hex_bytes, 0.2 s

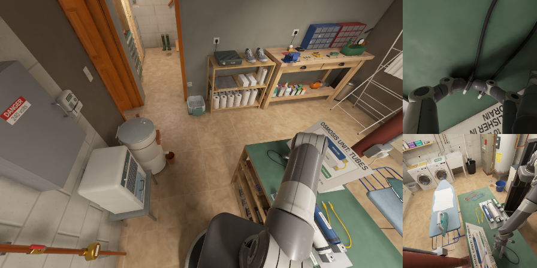R 652 991 493, 7 100 6, 48 -9 87, 13, tips 0 -20 158, 30 125 157, 0 16 160, -30 124 157. Base. Camera 997, 0 76 65, 100 0 0

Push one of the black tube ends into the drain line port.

800800800800800800FFF8008138018008008008007DD800800800800800800800
